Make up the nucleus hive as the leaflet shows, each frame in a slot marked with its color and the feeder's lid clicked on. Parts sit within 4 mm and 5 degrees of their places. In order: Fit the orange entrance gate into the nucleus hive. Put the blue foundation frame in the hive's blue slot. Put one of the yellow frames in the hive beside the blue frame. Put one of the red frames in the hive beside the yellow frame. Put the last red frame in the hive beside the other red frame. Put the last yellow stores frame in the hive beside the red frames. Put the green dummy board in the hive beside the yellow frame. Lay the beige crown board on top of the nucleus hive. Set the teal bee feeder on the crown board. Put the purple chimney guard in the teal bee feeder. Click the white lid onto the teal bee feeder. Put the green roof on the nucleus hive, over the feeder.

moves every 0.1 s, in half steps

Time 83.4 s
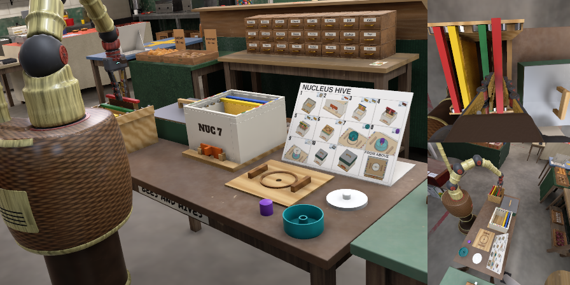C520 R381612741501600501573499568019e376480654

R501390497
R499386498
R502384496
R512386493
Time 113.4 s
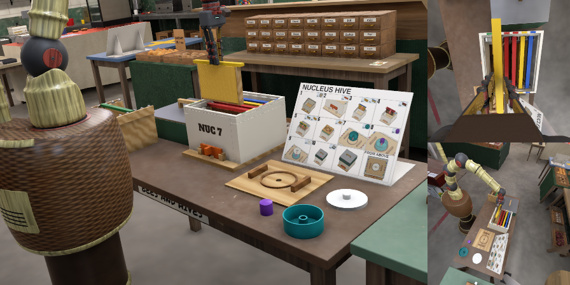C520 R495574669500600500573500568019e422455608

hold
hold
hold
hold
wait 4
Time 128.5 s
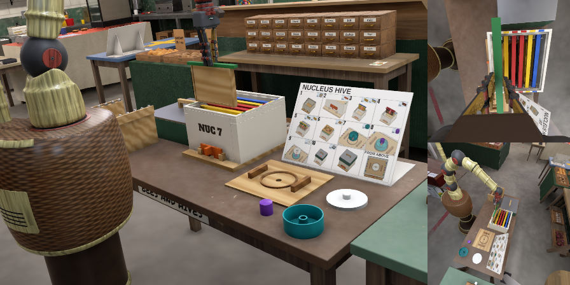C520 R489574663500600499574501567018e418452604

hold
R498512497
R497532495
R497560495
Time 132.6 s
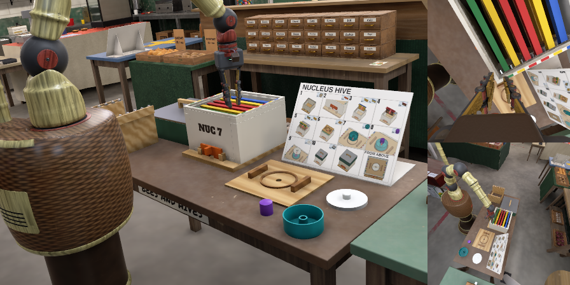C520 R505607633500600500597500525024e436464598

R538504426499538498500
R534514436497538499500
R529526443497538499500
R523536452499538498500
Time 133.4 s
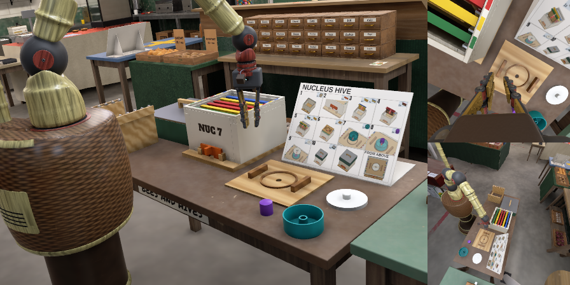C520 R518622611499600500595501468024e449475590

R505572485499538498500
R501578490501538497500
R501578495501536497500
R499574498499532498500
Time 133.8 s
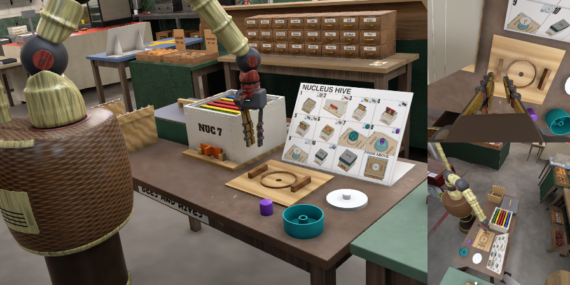C520 R519637608499600500584500446024e457486590

R497562499499526498500
R497550499502520499500
R497534499502516499500
R497524499499512498500
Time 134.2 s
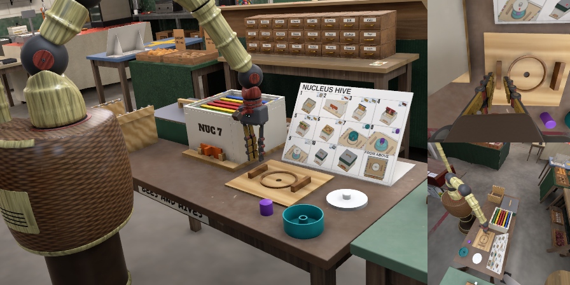C520 R519652608499600500572501430024e461495591

R498514501499508498500
R498510501502506499500
R499504498
hold
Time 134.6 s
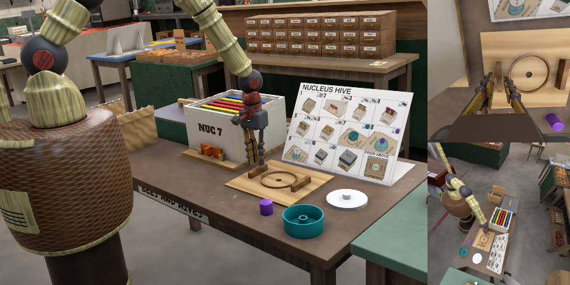C520 R519655608500600500568500427024e462497592

R497496499
hold
hold
hold
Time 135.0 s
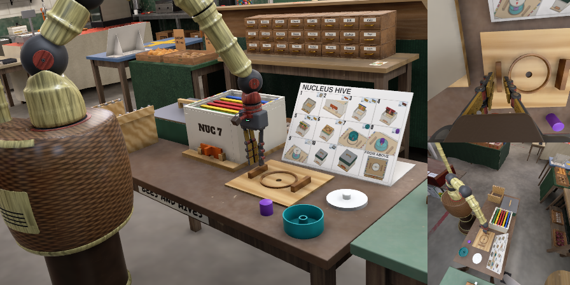C520 R519655608500600500568500427024e462497592

R497508499
R496520498
R493526497
R496524498
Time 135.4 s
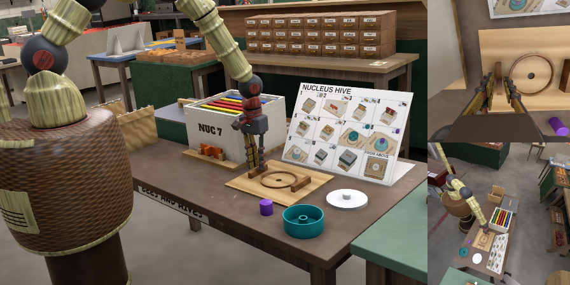C520 R518660608500600500568500427024e463500592

R497520499
R497514499499500498476
R497510499
R497506499
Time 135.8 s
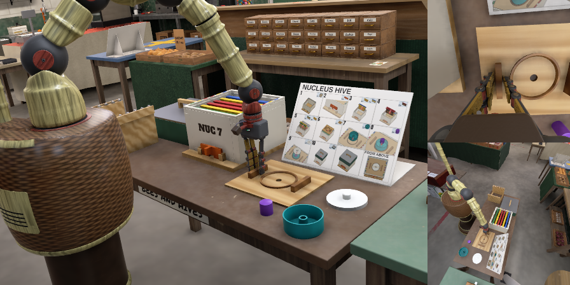C520 R518664608500600500568500427024e464504592

hold
hold
hold
hold
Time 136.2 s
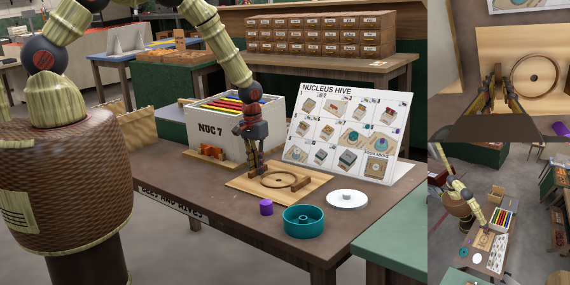C520 R518664608501600500568500427015e464504593

hold
hold
hold
R498478501
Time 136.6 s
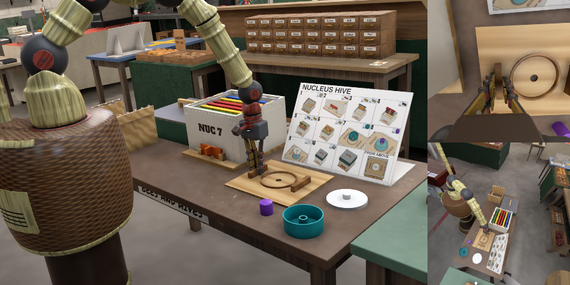C520 R518664608500600500568500427015e464504593

R498458501
R499430498
R496412498
R497396499
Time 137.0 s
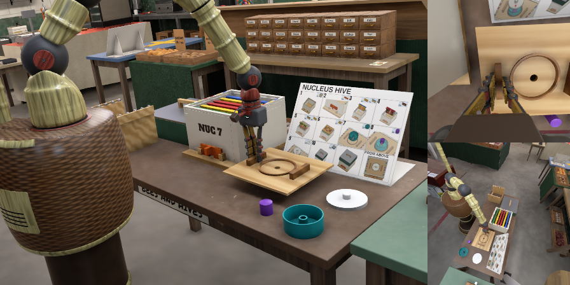C520 R518652608500600501568500427015e460494591

R498388501
R500386500
R498386501
R496386500
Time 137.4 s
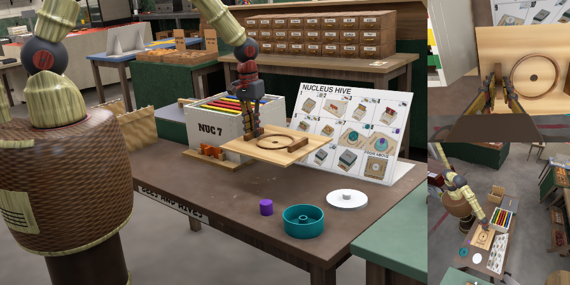C520 R518626608500600501568500427015e452478589

R498384504
R495386512
R492390521
R488394535
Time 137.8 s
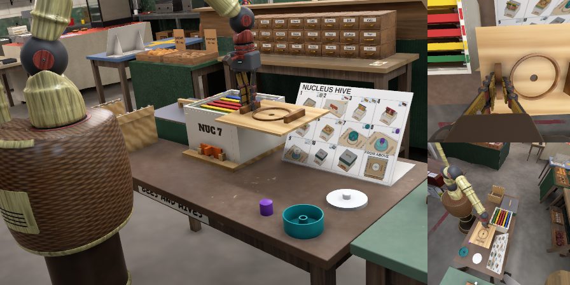C520 R517603612500600501568500427015e442465587

R485400549496500498500
R481412567
R477428579
R474444590
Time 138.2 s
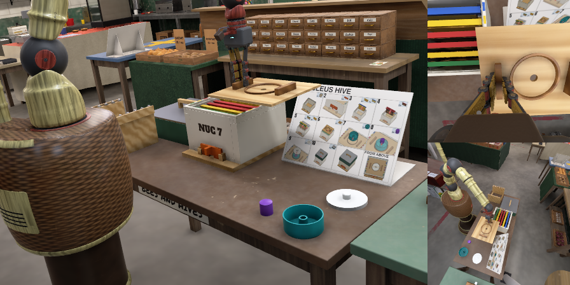C520 R513586627501600499568499427015e433457591

R474460597
R473474600
R472484602
R471492603499500498500
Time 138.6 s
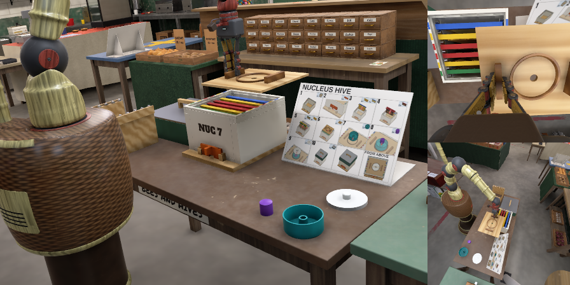C520 R508582649501600499568499427015e430457600

R471498603498502497500
R470508602
R470516602
R471530596
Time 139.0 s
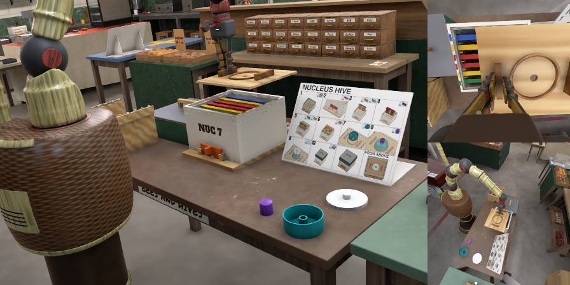C520 R502586671501600498567497426015e430462612

R475542587
R479554571
R484558551
R490554529501500497500
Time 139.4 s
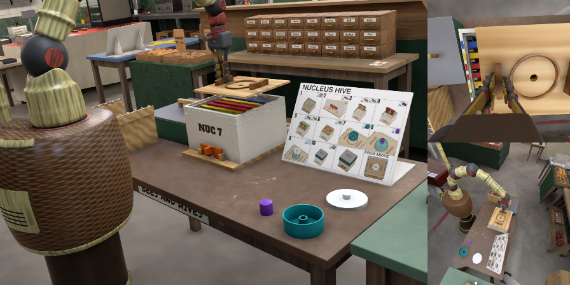C520 R498599686501600498567497426015e432472623

R494544513
R498532504
R497524499
R500514500
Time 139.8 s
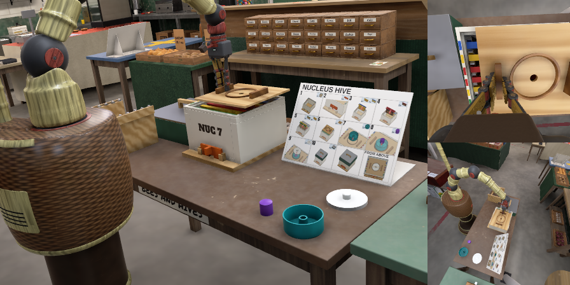C520 R498606687502600498567498426015e433476626

R499508498
R499500498
hold
R497494499498500497500
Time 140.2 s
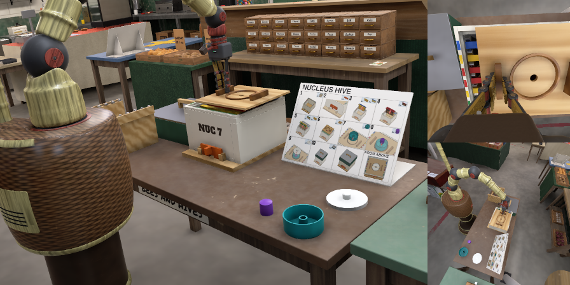C520 R498607687502600498567498426015e434477626

hold
hold
R499494498
hold
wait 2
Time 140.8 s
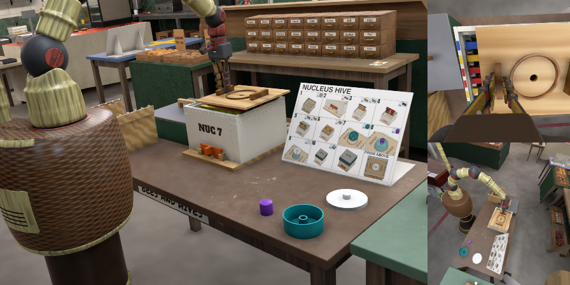C520 R498607687503600498567497426015e433477627

R488496507
R477496520
R470498527498498501500
R469498530501498502500
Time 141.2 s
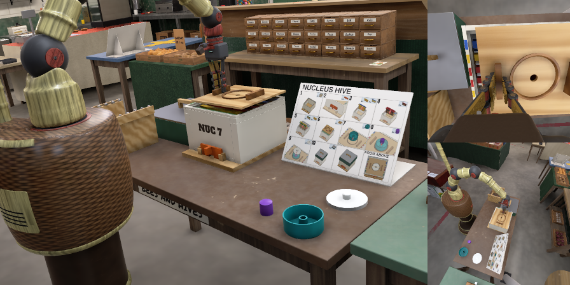C520 R494608692502600498568498426015e432478629

R471502526
R476504521
R486510511
R493514504
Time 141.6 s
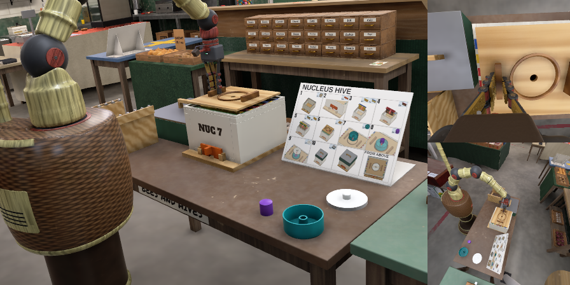C520 R490610696501600499568498427015e430479631

R497518499
R499516498
R501510497
R499506498
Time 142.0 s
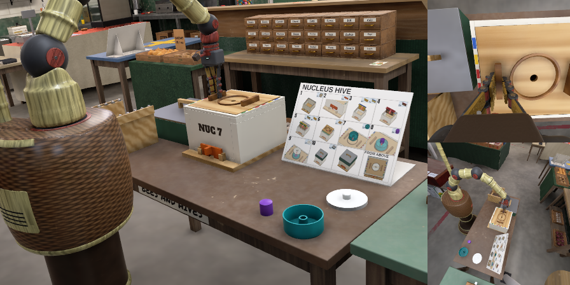C520 R490615696501600499568499426015e431482632

hold
hold
hold
R499498498500500500510
R499498498500500500509
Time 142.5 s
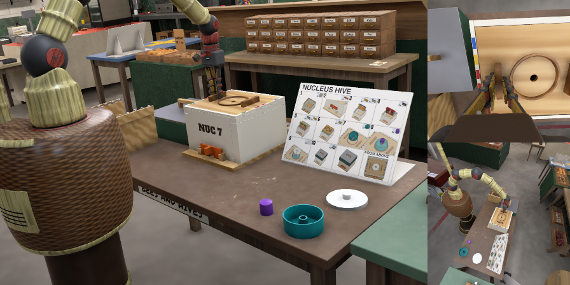C520 R489615696501600499568499426015e432482633

hold
hold
hold
R498496497
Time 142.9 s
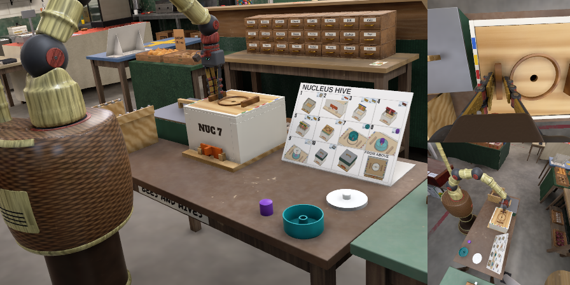C520 R490615696501600499568499426024e432482633

R498486497
R498470497
R502450485498498501500
R508438463496494500500
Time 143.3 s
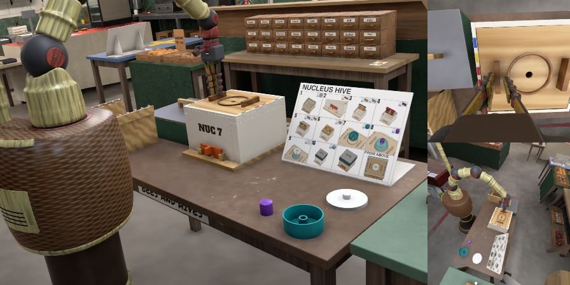C520 R490608694501600498569498427024e431479631

R516448437492490502540
R524472411486486504540
R528494395482482506540
R531502391481482504540
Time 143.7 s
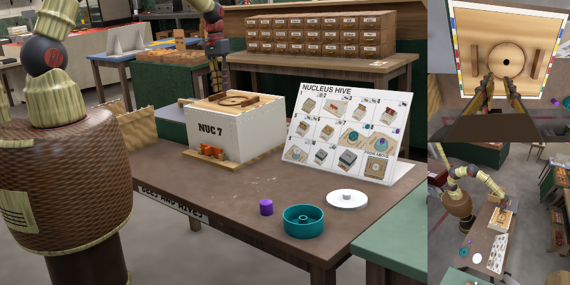C520 R495603675499599488576494436026e432473624

R529504392483482503540
R527502393483482503540
R526502391481480504540
R526504391481480504540
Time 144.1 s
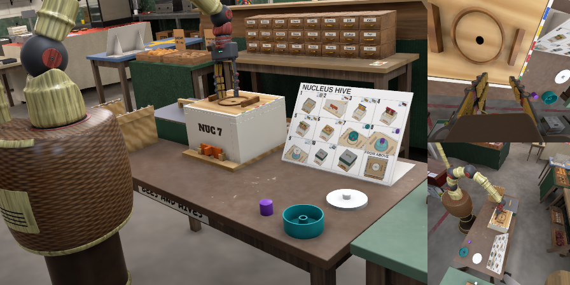C520 R502604652498597476585489448058e436472617

R529508392483482503540
R529510392482482501540
R527512393480482502540
R528512395480482502540
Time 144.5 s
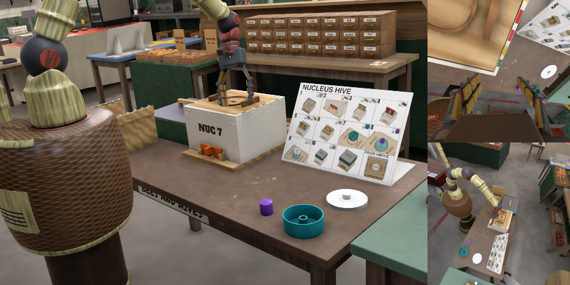C520 R507607632500594466591486460089e440472611

R528516395481480504540
R527520396481480504534
R526524394482482501500
R527524396482482501500
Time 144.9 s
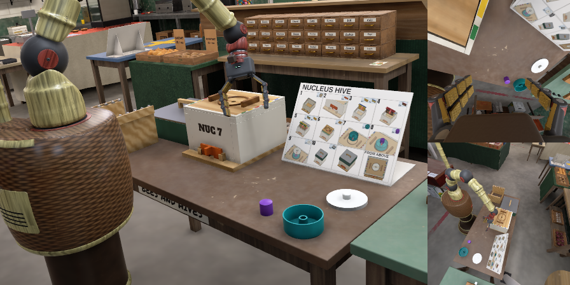C520 R515612607503588453596484477128e445475605

R528526398480480502500
R526530399480480502500
R526534399483480503500
R527534400483480503500
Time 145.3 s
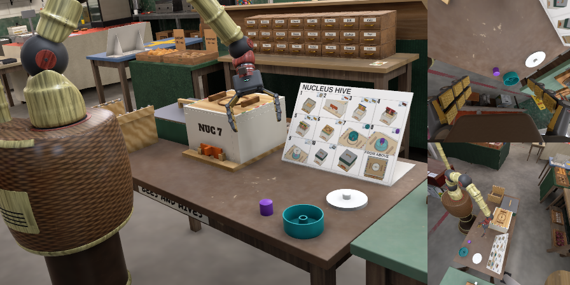C520 R521619585508582444599486493132e451480599

R527538400482482501500
R525540401482482501500
R526542403482480501500
R524544404482480501500
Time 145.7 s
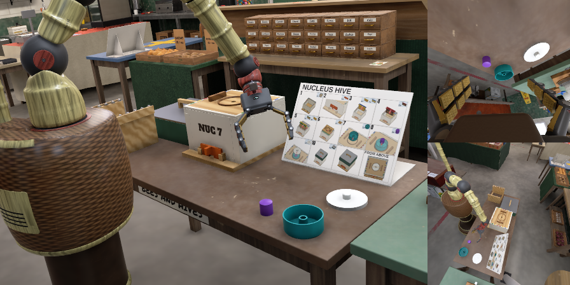C520 R527628564514575435599489508132e457488592

R524546404482480501500
R527544405482480501500
R526546406483482503500
R526544406483482503500
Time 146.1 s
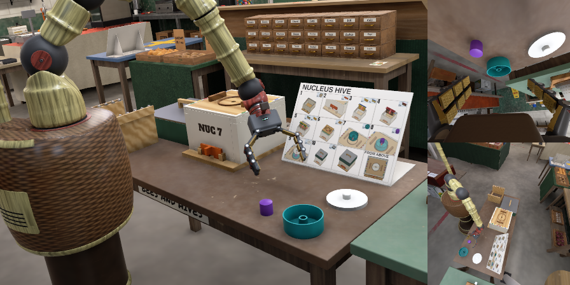C520 R533638544521567429597494523132e464499584

R523542410482482501500
R521538418484482500500
R519532433488484500500
R513524448491488501500
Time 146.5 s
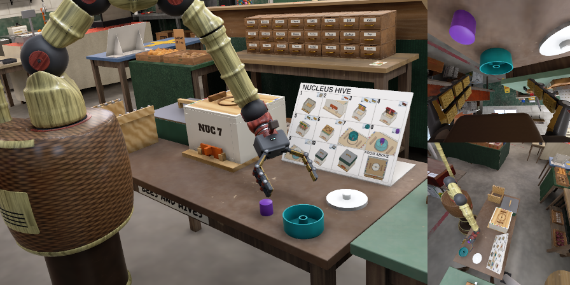C520 R537645529528561426594498533132e468509575

R507518461493492500500
R506512471493492500500
R504508479
R501504486
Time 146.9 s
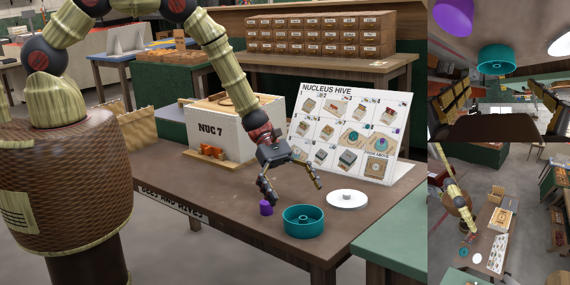C520 R539649522531558425592500538132e470514572

R500500493
hold
hold
R497498499
hold
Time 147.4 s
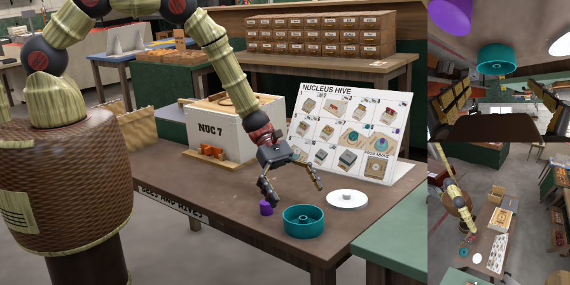C520 R539650521531558425592500538132e470515571

hold
hold
R496508493
R496522489
R497532483
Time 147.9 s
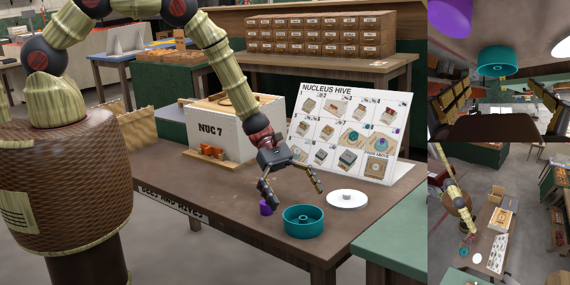C520 R539651520531558425592500538132e470517570

R501530483
R502530485
R502526487
R500520488500498500500
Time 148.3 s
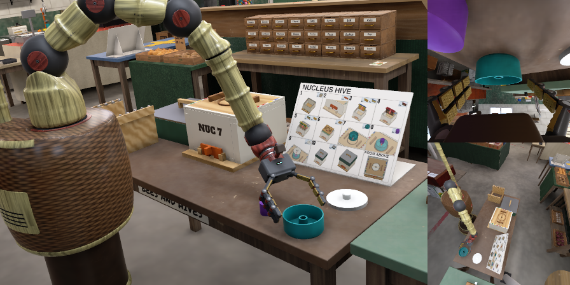C520 R540660517531558425592500538132e472524568

R501516490500498500473
R500510493
R500504496
R499500498
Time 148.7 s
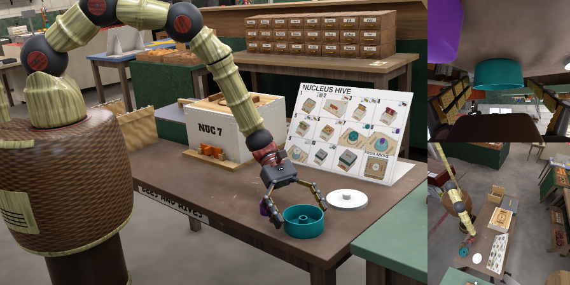C520 R540663515532558425592500539132e472527567

hold
hold
hold
hold
hold
